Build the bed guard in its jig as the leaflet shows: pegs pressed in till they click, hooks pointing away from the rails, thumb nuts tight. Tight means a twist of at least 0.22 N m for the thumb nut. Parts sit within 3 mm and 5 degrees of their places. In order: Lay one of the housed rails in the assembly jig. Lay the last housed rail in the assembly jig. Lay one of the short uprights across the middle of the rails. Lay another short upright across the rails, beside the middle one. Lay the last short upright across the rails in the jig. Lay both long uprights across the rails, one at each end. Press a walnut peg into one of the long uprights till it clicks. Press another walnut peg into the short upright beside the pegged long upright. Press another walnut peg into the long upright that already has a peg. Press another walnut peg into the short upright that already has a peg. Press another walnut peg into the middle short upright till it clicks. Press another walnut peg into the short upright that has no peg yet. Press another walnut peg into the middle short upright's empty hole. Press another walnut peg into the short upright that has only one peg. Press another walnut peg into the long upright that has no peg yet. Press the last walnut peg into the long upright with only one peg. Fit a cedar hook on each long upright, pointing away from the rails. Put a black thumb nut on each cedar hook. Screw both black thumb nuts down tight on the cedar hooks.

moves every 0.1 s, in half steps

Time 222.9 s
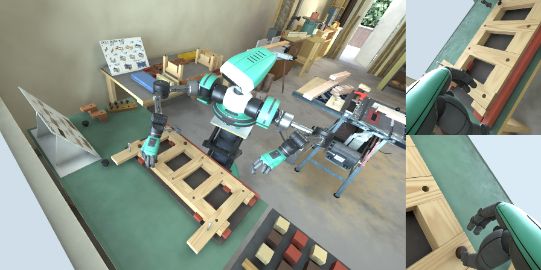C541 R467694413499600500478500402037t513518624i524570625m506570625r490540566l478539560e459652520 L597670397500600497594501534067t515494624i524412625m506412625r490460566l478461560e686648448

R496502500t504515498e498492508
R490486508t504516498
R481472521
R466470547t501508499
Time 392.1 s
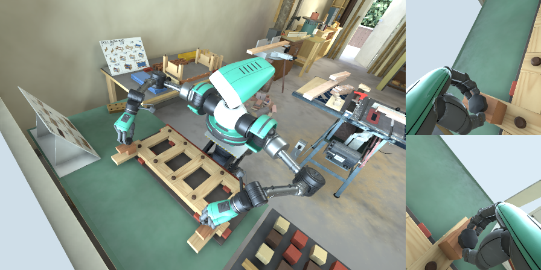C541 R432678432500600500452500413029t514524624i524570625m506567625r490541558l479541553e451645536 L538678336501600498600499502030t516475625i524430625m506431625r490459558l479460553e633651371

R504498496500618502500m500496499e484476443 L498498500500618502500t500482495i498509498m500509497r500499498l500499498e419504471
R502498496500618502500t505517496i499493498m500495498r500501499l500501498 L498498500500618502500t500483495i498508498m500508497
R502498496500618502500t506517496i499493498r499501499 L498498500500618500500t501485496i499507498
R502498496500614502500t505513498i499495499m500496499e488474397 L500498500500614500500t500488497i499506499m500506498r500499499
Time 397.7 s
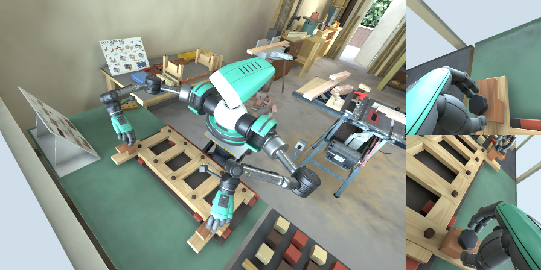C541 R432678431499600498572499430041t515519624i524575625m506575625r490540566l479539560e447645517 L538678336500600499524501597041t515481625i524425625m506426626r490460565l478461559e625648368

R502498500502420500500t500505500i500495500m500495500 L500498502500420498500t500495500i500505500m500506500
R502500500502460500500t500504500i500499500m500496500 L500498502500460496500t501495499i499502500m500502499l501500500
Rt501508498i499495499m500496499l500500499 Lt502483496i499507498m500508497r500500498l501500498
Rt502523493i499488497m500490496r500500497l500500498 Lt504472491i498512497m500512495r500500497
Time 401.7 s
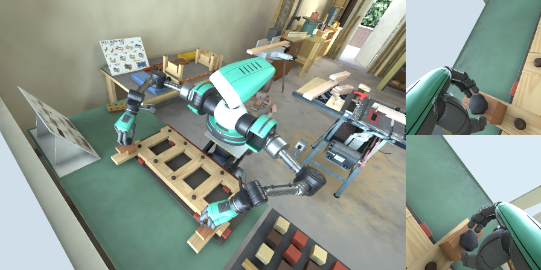C541 R433678431499600500465500406041t513518624i524575625m506574625r490541559l478540554e451645536 L538678336501600498599500516042t515481625i524425626m506425626r490459562l478460556e635650372

R498500500498396498500r500500504e493500482 L500498500500394500500r500502503l501501504
R498500500498396498500r500501503l500500502 L500500500500396500500r500500502l500500502
R500500498500394500500r500500502 L500502500498396500500l500500501e473488487
R500500498500394500500r500500502 L500500500498394500500r500500501
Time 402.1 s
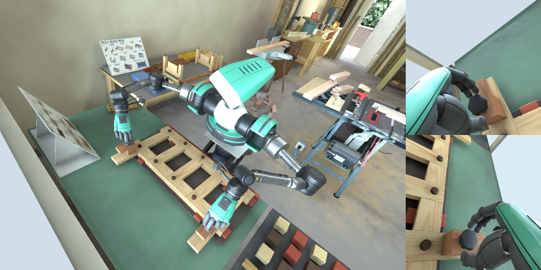C541 R433678431499600499537500407041t514518624i524575625m506574625r490541564l478539557e449645530 L538678336501600499562501578042t515481625i524425626m506425626r490460566l479461559e635649371

R500498498500394498500t501501500i500499500m500499500r500499502l500500503 L500498500498394498500t500498500i500502500m500502500
R500500500500396498500t501504500i500495500m500496500 L500500502500394498500t500495500i500505500m500505500
R502500498502398498500e494492396 L498500502500398498500t500494500i500505500m500505500
R502500498502430500500t500504500i500495500m500496500 L500500502500432498500t500495500i500505500m500505500
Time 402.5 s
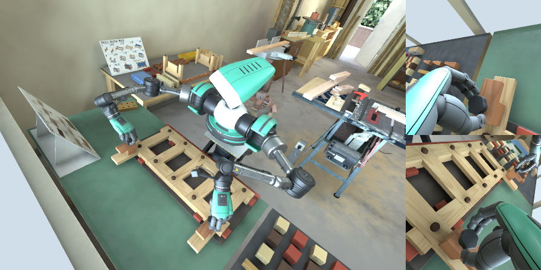C541 R433678431500600498590499456035t515521624i524571625m506571625r490540566l478539560e447645511 L537678336500600499494501600034t515478625i524429626m506429626r490460566l479461560e619648366

R502498500502476500500t500503500i499500500m500496500 L500498500498478496500t501496499i500502499m500502499
R502500502502536500500i499498500m500499500 L502498500500536498500t503482496i499508498m500508497r500500498l500500498
R500500504502584500500t501518496i499490498m500493498r500501498l501500498 L502500500500582498500t504469490i498513496m500513495r500500497
R500498504500610500500t504532489i498483495m499487494r500500497e510502608 L504500500500610500500t503468489i498514496m500514495r500500497l501500497e593502528
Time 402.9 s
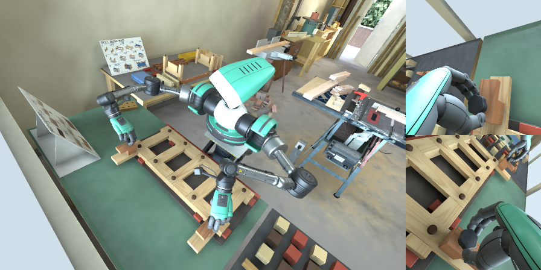C541 R432678431499600499576500435030t513524624i524570625m506568625r490540565l479539559e447645514 L537678336502600499518501598029t516476624i523431625m506431625r490460564l478461558e622648367

R502498502500618500500t506536486i498481494m499484493l501500497 L502498500500618500500i498515496r500500497
R502498502498618500500t506533488i497480494m499484494r500500497 L502498500500616502500t501472490r500500497l501499498
R502498500498616500500t506530490i498482495m500487496r500500497l501500498 L502498498500614502500t501475492i499513497m500512496r500500497l501499498
R502498500498612502500t506527491i498484496m500489496r500500497l501500498 L502498498500612502500t500478493i499512497m500510496r500500497l500500498
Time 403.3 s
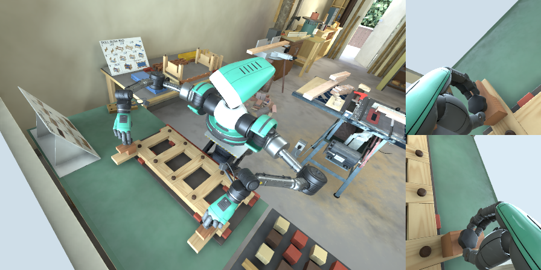C541 R432678431499600500505500400028t513525624i524569625m506566624r490540561l479540556e450645533 L538678336502600498584500555029t516475624i524431625m506431625r490460560l479460555e636649372

R504498498498608502500t505523493i498486497m500491497r500500497l500500498 L500498498500610502500t500481495i499510498m500509497l500500498
R504500498498608500500t505517496i498490498m500494498l500500498e504488510 L498498498500610502500t499483495i499509498m500508497r500499497l500500498
R504500498498610500500t505513497i499492498m500496499r500501497l500500498 L498498498500610502500t499485496m500508498l500499498
R502500498500614500500t505509498i499494498m501498499l500501498 L498498498500612502500t499486496i499508498m500507498l500499498e433502473
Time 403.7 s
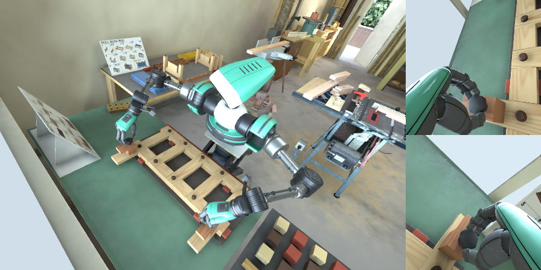C541 R433678432500600500435500424029t514524624i524569626m506567625r491540558l479540553e451643536 L537678336500600497598499481030t516476624i524431625m506431625r490459557l479459552e632651370

R502500496500616502500t504508499i499494499m501499500l500501498 L498498500502616502500r499499499
R502498496500618502500t505510498m500498499r499501499e482472409 L498498500502618500500t499484496l500499499
R502498496500618502500t505516497i499492499m500496499l500501499 L498498500500620500500t499482495i499509498m500508497r499499499
R502498496500600502500t503509498i499495499m500497499r500501500 L498498500500600500500t500490498i499505499m500505499r500499500
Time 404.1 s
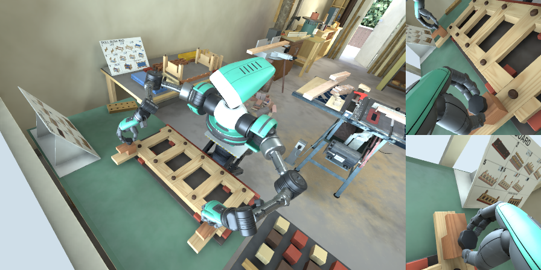C541 R433678432501600500401501486030t513523624i524569626m506567625r490541557l478541552e448639520 L537679336498600498561500421030t515476624i524431625m506431625r490458557l478458551e612651365

R502498496500560502500t500501500i500500499m501500500r501500500l500500501 L498498502502560500500t500499500i500501500m500501500r501500500l500501500
R500498496500508502500t501499500i500501500m500501500l500499501e500492488 L500498500500506498500t500501500i500499500m500499500
R500498496500450500500t502498500i500502500m500502500r500499500e502500540 L500498500500450498500t500501500i500498500m500498500e552500504
R500498496500412500500t502498500i500503500m500502500 L502498500500412500500t499502500i500498500m500497500
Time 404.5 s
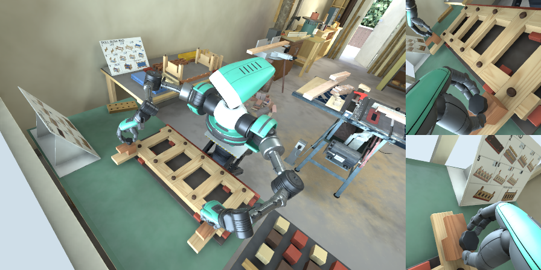C541 R433678431500600500401500488034t513520624i524570626m506569625r491541557l478540553e448638517 L537679336499600499560500420034t516478624i524429625m506429625r491458557l478459551e608651364

R500498500500398500500t501498500i500503500m500503500 L502498500500398500500t500502500i500498500m500497500
R500500502500396500500t500497500i500504500m500504500 L502498502500396500500t500503500i500497500m500497500
R500500502498394500500m500503500 L500498500500394502500
R500500500498394500500t501499500m500503500r500500502l501500502 L502500500500394502500m500498500r500501502l500500502e581488529
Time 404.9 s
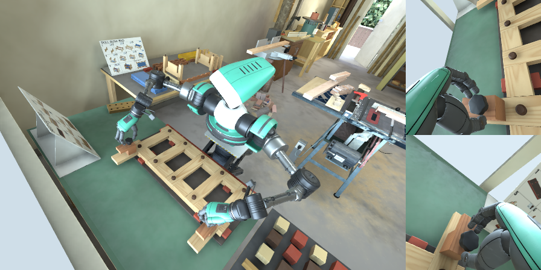C541 R433678431500600501428500431041t513518624i524574626m506573625r490540557l478540553e450643532 L537678336500600498596499472040t515481624i524426625m506426625r491458557l478459551e628651369

R500498500498394500500r500501505l500500502e511508534 L502500502500394502500r499501506l501501503
R498498500498396500500t501501500r500500505l501499505 L502500502500396502500l501502504
R498498500498396498500t501501500 L500498502500396502500l501501505
R498502500498396498500r499500502l501499504 L500500502500396500500r500500502
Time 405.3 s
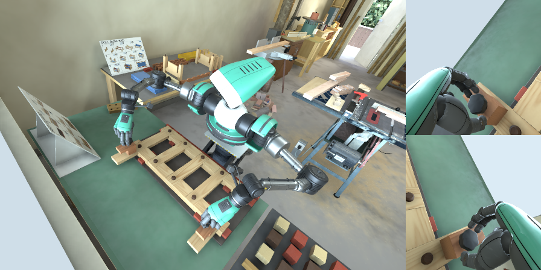C541 R433678431499600500502500400041t514518624i524575626m506574625r491540563l479539557e451644536 L538678336501600498585500552041t515481624i524425625m506425626r490460563l479461557e637649373

R498500498498394498500r499500502l500500502 L498500500498394500500r500500502l500500503
R500500498498394498500r500500502e481498431 L498500500498394500500r500500502
R502498498500394498500r500500502l500500501 L498500500500394500500r500500502l500500502
R500498498500396500500t500505500i500495500m500496500r500500502 L500500500500396498500t500495500i500505500m500505500r500500502
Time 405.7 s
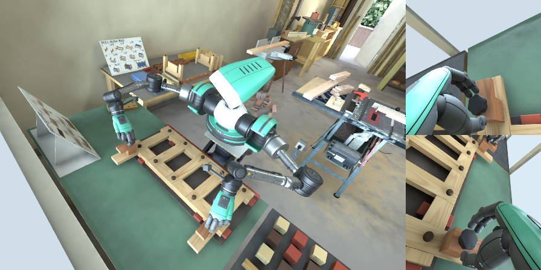C541 R433678431499600499562500422041t515519624i524575626m506574625r490540565l479539559e448644523 L538678336500600499536501593041t515481624i524425625m506425626r490460565l479461559e630648369

R500500498500394500500 L500498500500396498500e413486474
R502500498502414500500t500505500i500494500m500496500 L500498502498412498500t499495500i500505500m500505500
R502498500502452500500t500504500i500499500m500496500 L500498502498450498500t500496499i499502499m500502499
Rt501505499i500496499m500498499 L502500502t502480495i498509498m500508497r500500498l500500498
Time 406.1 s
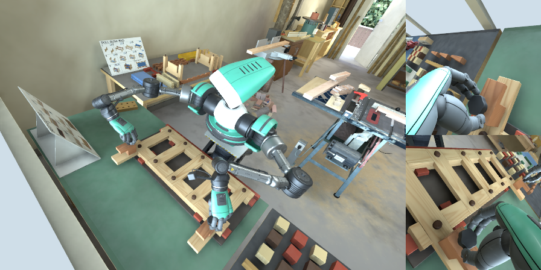C541 R433678431500600498595500468033t515523624i524571626m506570625r490540566l479539560e447644507 L537678336500600499480501598033t514478624i524430625m506430625r490460566l479461560e616647366

Rt502520495i499489497m500492497r500500498l500500498 Lt504468489i498515496m500515494r500500497l501500497
R502500500t503530490i498483495m500488495r500500497l501500497 Lt505466487i498517495m500516494
Rt502523493i498487497m500491497 Lt504467488i498518495m499517494r500500497l501499497
R502498500i498486497r500500497l501501497 Lt504470489i498517495m499515494r500500497
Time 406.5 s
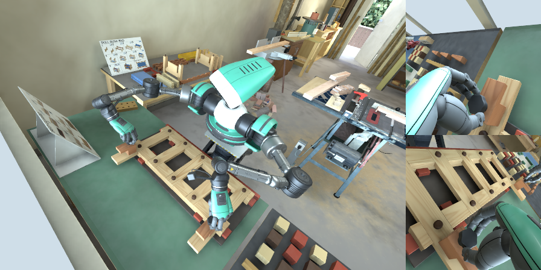C541 R433678431499600498595500469029t515525624i524570625m506567624r490540563l479539557e447644506 L537678336501600499479501598029t514475624i524431625m506431625r490460562l479460556e616647365

Rt502520494i499487497r500500497 L502498500t503473491i498515496m499514495l500500498
Rt502518495i499488497m500493498l500500498 Lt503477493i498512497m500511496r500500497l500500498
Rt502517496m500494499r500500497l500500498 Lt503481495i498510498m500509497l500500498
Rt502515496i498490498m500495499l500500498 Lt502484496i498509498m500507498r500499497l500499498
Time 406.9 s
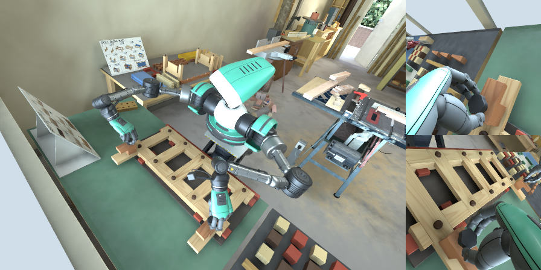C541 R433678431500600498595500469029t515525624i524570625m506567624r490540560l479540555e447644506 L537678336501600499479501598029t515475624i524431625m506431625r490460559l479460554e616647365

Rt502514497r500501497l500501498 Lt502486497i499508498l500499498
Rt501513497i499491498m500496499l500501498 Lt501488497i499507498m500506498r500499498l500499498
R500500502500502500500t501512497i499492498m500497499r500501498 L502500500500504500500r500499498
R500500502500512500500r500501498l500501499 L502500500500512500500t501485497i499508498l500499499
